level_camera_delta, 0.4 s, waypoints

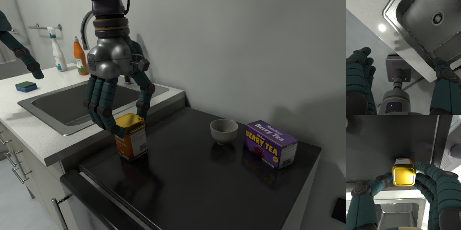R -154 302 591, 0 100 -1, -70 -1 -72, 75, tips 0 -51 231, 37 49 235, 0 53 234, -37 49 234. L -622 200 791, 0 100 0, 100 0 6, 202, tips 0 120 232, 37 -117 234, 0 -117 234, -37 -117 234. Camera 430, -3 45 89, 100 6 0

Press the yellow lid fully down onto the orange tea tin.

R499504500500500500485t500523495i500489498m500485498r500490498 L500500500500500500500
